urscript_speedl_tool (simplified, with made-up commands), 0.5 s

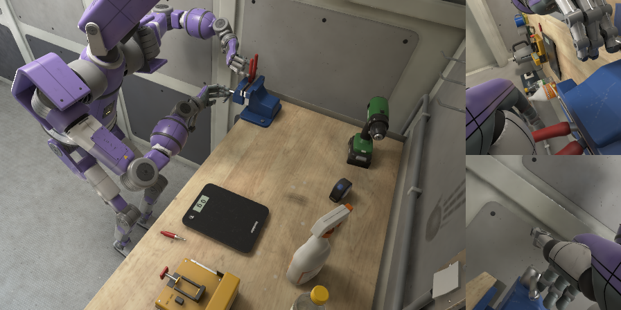R 24 751 1036, 97 4 24, -24 5 97, 0, tips 64 96 79, 20 67 129, 4 53 124, -13 58 123. L 109 642 1059, 85 32 -43, 45 -1 89, 29, tips 15 -17 124, 14 -77 125, 7 -45 63, -10 -43 55. Camera 1693, 5 72 69, 100 -6 0

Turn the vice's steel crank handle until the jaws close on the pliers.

right: speedl(in_tool([0.020, -0.002, -0.004, 0.00, 0.00, 0.00]), a=5)
right: rq_move(255)
right: set_thumb([0.000, 0.000, 0.000])
right: set_index([0.000, 0.008, 0.001])
right: set_middle([0.000, 0.000, 0.000])
right: set_ring([0.000, 0.000, 0.000])
left: speedl(in_tool([0.000, 0.000, 0.000, 0.00, 0.00, 0.00]), a=5)
left: rq_move(217)
left: set_thumb([0.000, 0.000, 0.000])
left: set_index([0.000, 0.000, 0.000])
left: set_middle([0.000, 0.000, 0.000])
left: set_ring([0.000, 0.000, 0.000])
